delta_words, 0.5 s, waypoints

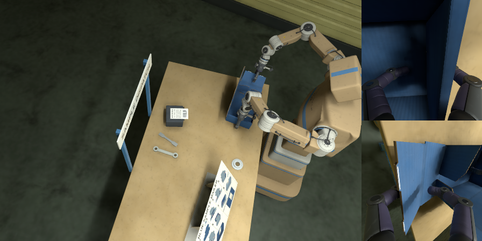R 604 1683 1166, -25 84 -48, -30 -54 -79, 25, tips 0 -23 130, 0 18 131. L 477 1723 860, -2 100 -4, -38 -4 -92, 47, tips 0 32 130, 0 -31 130. Base. Camera 2525, 5 89 45, 100 -6 0

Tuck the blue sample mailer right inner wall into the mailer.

R left 3 down 37 near 11 tipaway 15 cw 1 tipright 10 close 9t500501500i500491500 L right 1 down 7 tipnear 1 open 20i500481507 B500500500
